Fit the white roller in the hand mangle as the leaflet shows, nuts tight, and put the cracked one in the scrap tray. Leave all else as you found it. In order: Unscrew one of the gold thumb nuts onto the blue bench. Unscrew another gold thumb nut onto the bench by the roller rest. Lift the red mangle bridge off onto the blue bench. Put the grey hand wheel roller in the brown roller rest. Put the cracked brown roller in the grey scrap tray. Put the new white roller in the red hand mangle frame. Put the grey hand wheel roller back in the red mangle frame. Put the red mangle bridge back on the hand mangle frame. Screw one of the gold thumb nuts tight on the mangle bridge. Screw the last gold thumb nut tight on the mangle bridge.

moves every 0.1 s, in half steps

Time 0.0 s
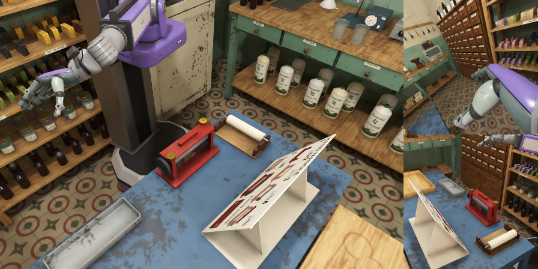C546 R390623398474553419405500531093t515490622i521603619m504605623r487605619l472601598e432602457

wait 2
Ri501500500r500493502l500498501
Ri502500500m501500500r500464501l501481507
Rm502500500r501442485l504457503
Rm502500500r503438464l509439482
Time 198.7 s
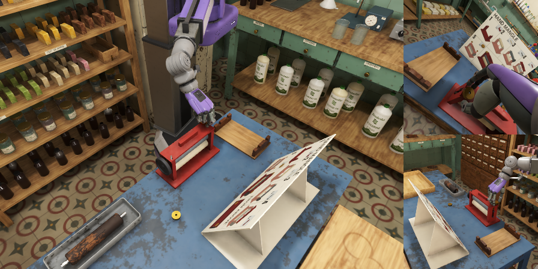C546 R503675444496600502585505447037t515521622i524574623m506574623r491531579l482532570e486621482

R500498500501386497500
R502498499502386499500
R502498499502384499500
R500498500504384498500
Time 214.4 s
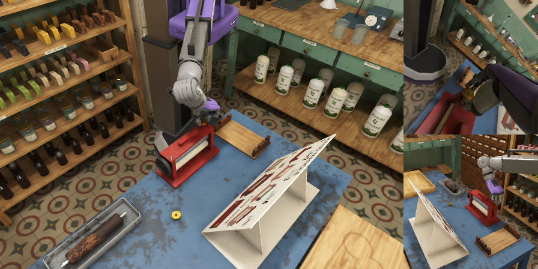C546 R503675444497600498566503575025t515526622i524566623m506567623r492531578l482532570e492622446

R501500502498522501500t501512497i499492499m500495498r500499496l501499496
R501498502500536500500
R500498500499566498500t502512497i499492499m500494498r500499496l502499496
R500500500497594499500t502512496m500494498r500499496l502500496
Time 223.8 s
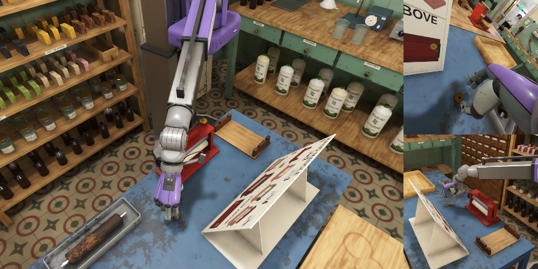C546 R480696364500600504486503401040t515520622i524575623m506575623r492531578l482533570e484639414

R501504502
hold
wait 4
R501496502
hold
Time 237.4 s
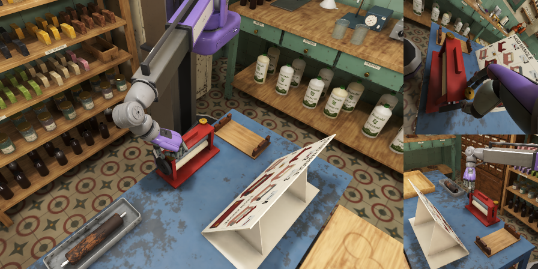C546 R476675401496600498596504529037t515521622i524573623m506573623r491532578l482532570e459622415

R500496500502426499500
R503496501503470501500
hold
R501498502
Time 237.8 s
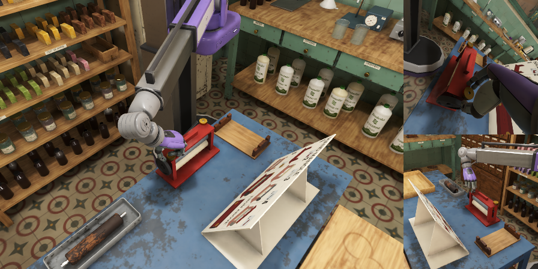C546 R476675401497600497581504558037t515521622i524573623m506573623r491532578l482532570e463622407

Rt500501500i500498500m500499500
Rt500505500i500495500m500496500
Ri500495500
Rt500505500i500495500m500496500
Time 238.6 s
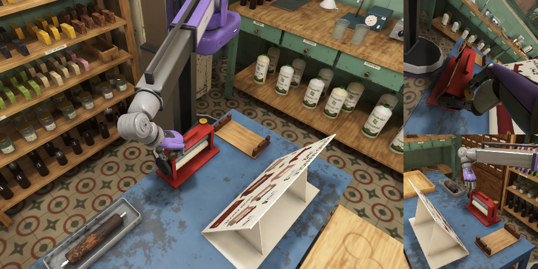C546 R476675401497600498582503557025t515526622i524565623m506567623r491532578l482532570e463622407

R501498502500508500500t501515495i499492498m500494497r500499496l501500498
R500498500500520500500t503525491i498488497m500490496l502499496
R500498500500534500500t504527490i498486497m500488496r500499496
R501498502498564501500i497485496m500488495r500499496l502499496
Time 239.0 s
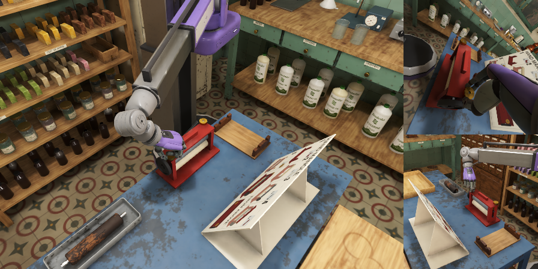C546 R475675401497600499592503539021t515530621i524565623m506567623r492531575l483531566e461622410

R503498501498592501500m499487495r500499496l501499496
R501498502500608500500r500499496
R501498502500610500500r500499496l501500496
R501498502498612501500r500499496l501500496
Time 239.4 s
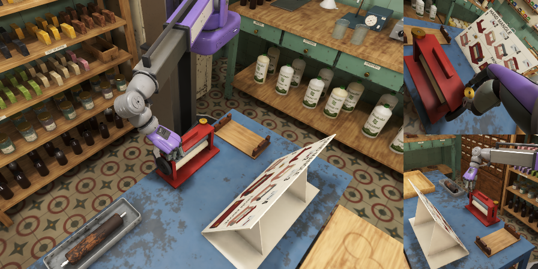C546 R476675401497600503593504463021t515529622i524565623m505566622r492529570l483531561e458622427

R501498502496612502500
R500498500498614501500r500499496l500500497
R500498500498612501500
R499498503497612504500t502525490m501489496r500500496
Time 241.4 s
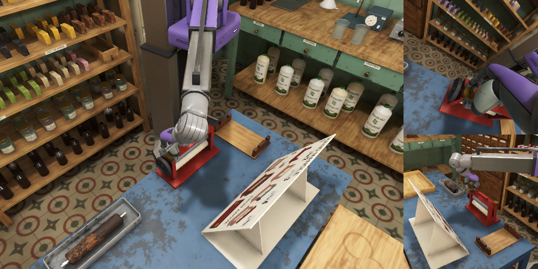C546 R476675401501600497442503581021t514529622i524564623m506566623r492529564l483531557e496622407

hold
Rt502515495i499492498m500493497r500500499
Rt500501500i500499500m500499500r500500499l501500500
Rt500499500i500501500m500501500r499500500l499500500
R502498504499498498500r499500500l500500501
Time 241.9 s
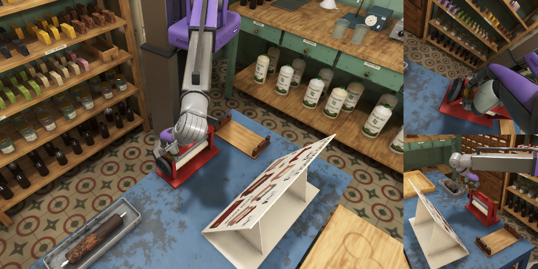C546 R475675401502600498442503581025t514526622i524566623m506567623r492528564l482530556e496622407

R501498502499494498500t500500499i500501500m500501500r500500499l500500501
R501498502500482500500i500501500m500502500r501500500l501500500
R501498502500444500500t500497500i500505500m500505500
R501500502500406500500t500494500i500507500m500507500r500500504l500500506
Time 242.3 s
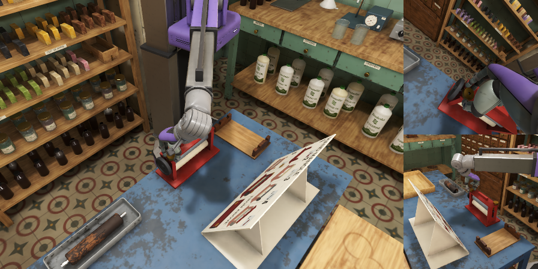C546 R475675401503600498421504561030t514525622i524569623m506570623r493529565l483530557e498622411

R502498504500390500500t501494500m500505500r499502509l500500506
R501498502498386501500t501497500m500502500l500501510
R501498502498384501500t501500500r499501505
R503498501498386501500r500500504l500502507
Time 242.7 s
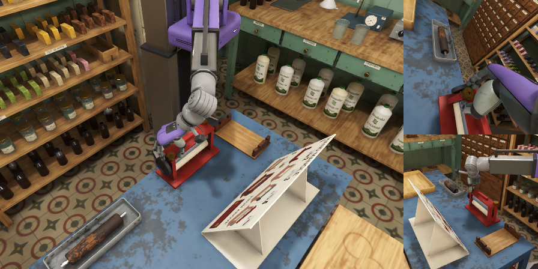C546 R475675401504600502402504483038t515521622i524573623m506574623r492530574l482531566e502621431

R501498502497384499500t500501500r500501503
R502498504497384499500r500501503l500501502
R502498504497386499500l500501502
R501498502497384499500
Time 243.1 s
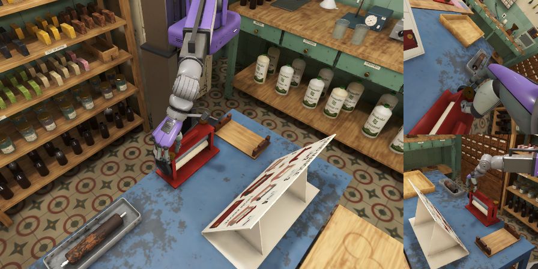C546 R476675401502600505448505414037t515521622i524573623m506574623r492531578l482532569e492621448

R498498501497388499500
R498498501497390499500l500500501
R500498500498390496500
R500498500498386496500
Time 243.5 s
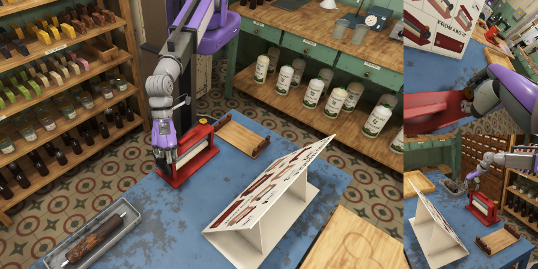C546 R476675401498600505527505404037t515521622i524573623m506574623r492531578l482532570e475621450

R500498500498384496500
R500498500498384496500
R500498500501386497500
R500498500501384497500
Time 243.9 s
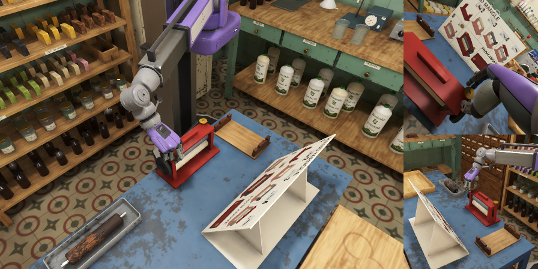C546 R476675401495600501590505457037t515521622i524573623m506574623r492531578l482532570e461621435

R500498500501386497500
R501498502504386498500
R501498502504384498500
R502496499502390499500
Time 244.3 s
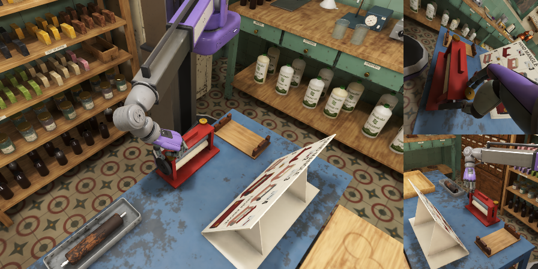C546 R475675401496600498592504539037t515521622i524573623m506574623r492531578l482532570e459622414

R502496499502428499500
hold
R501498502503494501500
hold
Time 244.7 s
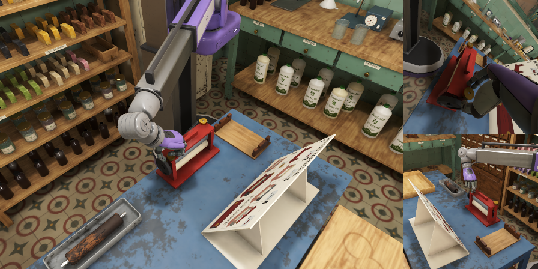C546 R476675401497600498581504558037t515521622i524573623m506574623r492531578l482532570e463622407

hold
Rt500501500i500498500m500499500
R501498502500502500500t500505500i500495500m500495500
Ri500495500
Rt500505500i500494500m500495500
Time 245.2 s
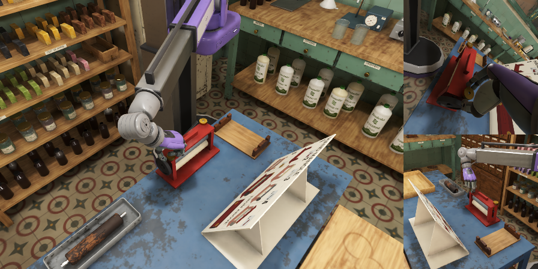C546 R476675401497600498582504557030t515525622i524569623m506570623r492531578l482532570e463622407

Rt500504500i500494500m500495500
R501498502500502500500t500504500i500494500m500495500
R501498502500504500500t500500499i499498500m500499500
R501500502500510500500t501510497i499494499m500496498r500500498l501500499
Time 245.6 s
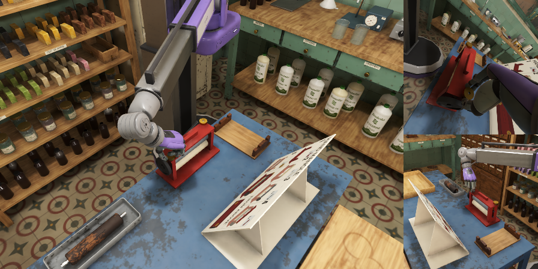C546 R476675401497600498583503556025t515526622i524565623m506567623r492531578l482532570e463622407

R500500500500522500500t502520493i498490497m499491496r500499496l501499496
R500498500500536500500t503523492i498488497m499489496l502499496
R501498502498566501500t503518494i498490497m499491497r500499496l502499496
R503498501498594501500r500499496l502500496
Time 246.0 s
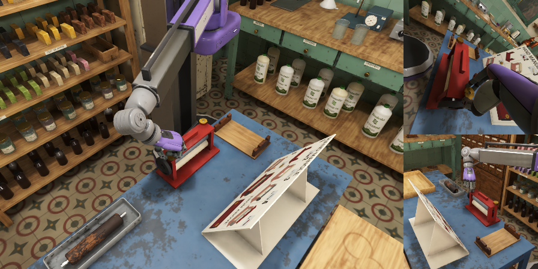C546 R475675401496600499595504530022t515529621i524565623m506566623r492530575l483531566e459622413

R503498501497608499500t502518493i498488497m500490496r500499496l501499496
R501498502497612499500t502521492i498487497m500489496r500499496l501499496
R501498502498610501500t502524490i498486496m500488495r500499496l500499496
R500498500500610500500r500499496
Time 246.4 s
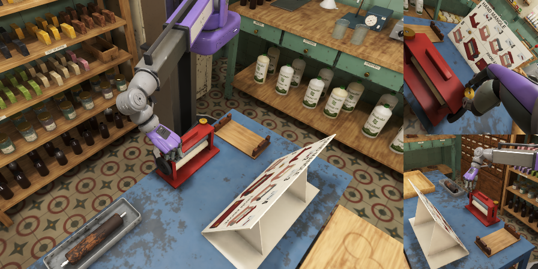C546 R476675401497600503582504443021t515529621i524565623m506566622r492529570l484530560e462622438

R500498500498612501500r500499496l500500498
R501498502498612501500r500499496l501501498
R501498502499612503500
R501498502499610503500
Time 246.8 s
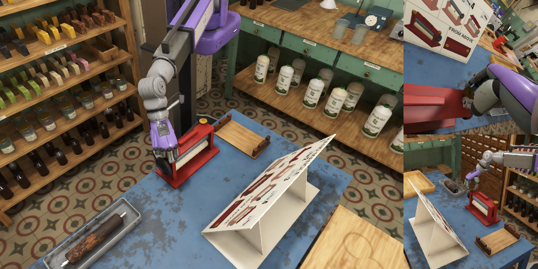C546 R476675401500600505523505403021t515529621i525565623m506566622r492528567l484531558e472621449

R501498502499610503500i497485496r500500497l500500499
R501498502499610503500
R501498502499612503500
R499498503502610504500
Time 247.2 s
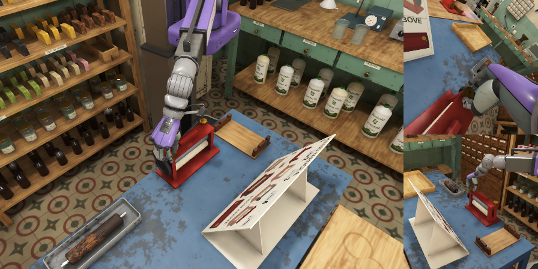C546 R476675401504600503445504417021t515529621i525565623m506566622r492528565l483531556e490621449

R499498503502610504500
R499498503502614504500
R499496503501612502500
R499496503503612501500
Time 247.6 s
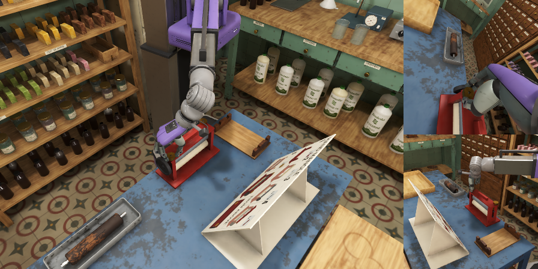C546 R476675401504600499401504484021t515529621i525565623m506566622r492528565l483531556e502622434

R499498503503610501500
R501498502503612501500
R501496502502612499500
R501496502502604499500
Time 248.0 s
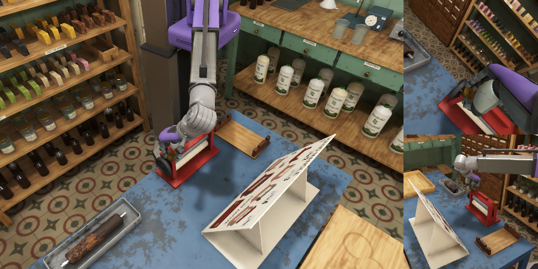C546 R476675401502600497421504561021t515529621i524564623m506565622r492528565l483531556e500622413

R499496503502564499500
R501496502501524497500
R502496504501504497500
hold
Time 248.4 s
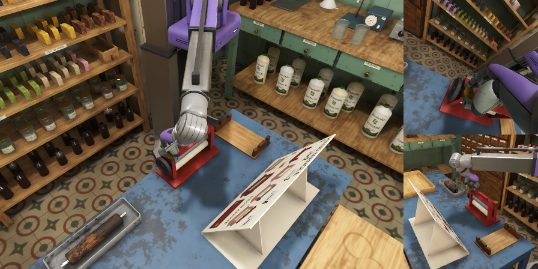C546 R476675401502600497442503582021t515528621i524564623m506565622r492528565l483531556e496622407

Rt502519494i498490498m500492497
Rt501507498i499497499m500497499
Rt500499500i500501500m500501500r500500499
Rr500500499
R501498502500498500500i500501500m500501500r499500500
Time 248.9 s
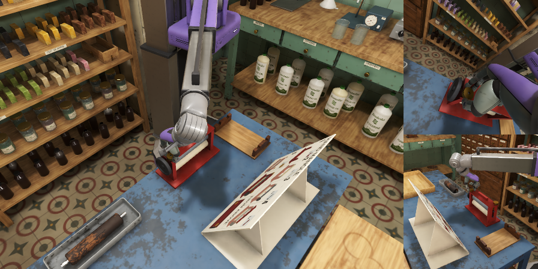C546 R476675401502600497442503581025t515526622i525566623m506567622r492528565l483531556e496622407

R501498502500492500500t500500499m500501500r499500500
R501498502500482500500t500498500i500503500m500503500r501500500
R501498502499446498500t500494500i500507500m500506500r500500503l500500503
R501498502499408498500l499500508
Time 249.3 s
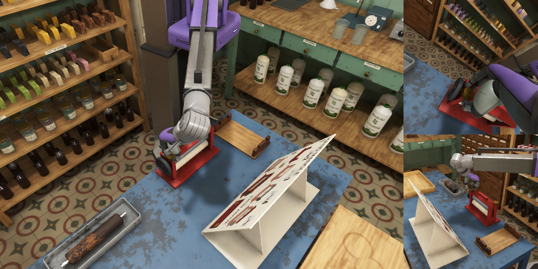C546 R476675401503600498427504569030t515524621i525569623m506570622r493528566l483531557e498622411

R501498502498390501500t500497500i499504500r499502507l499500506
R499498503498386501500r499502506l499501509
R501498502498384501500
R501498502498382501500r500501503l500502504
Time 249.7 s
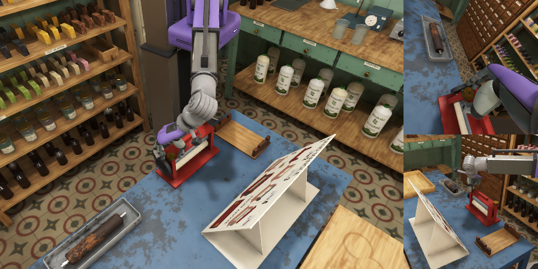C546 R475675401504600501400504494037t515521621i524573623m506573623r492530574l482531566e502621431

R501498502498382501500r500501503l500501502
R502500504497384499500r500501503l500501502
R502498504497386499500l500500503
R501498502497386499500r500501502
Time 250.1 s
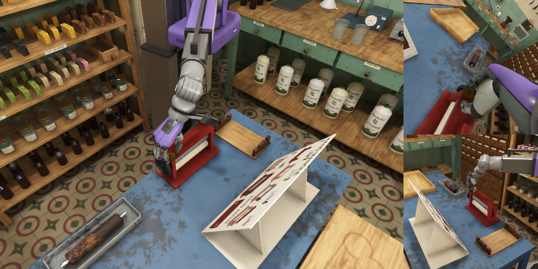C546 R476675401502600505440505420037t515521621i524573623m506573623r492531577l482532569e492621448

R498498501496388497500
R498498501496390497500
R498496501496390497500
R500496500498386496500
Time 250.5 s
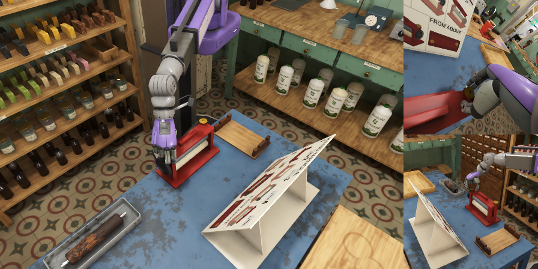C546 R476675401498600505517505402037t515521621i524573623m506573623r492532578l482532570e475621450

R500498500498386496500
R500498500498384496500
R500498500501384497500
R500498500501384497500
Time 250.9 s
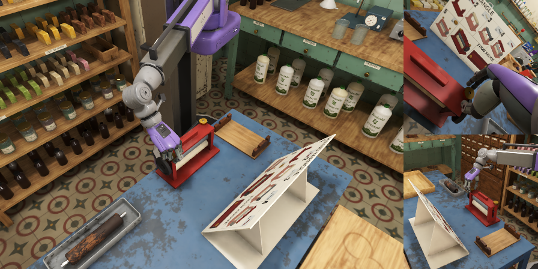C546 R476675401496600502585505448037t515521621i524573623m506573623r492532578l482532570e461621435

R500498500501386497500
R500498500502386499500
R500498500502384499500
R502498499504390498500
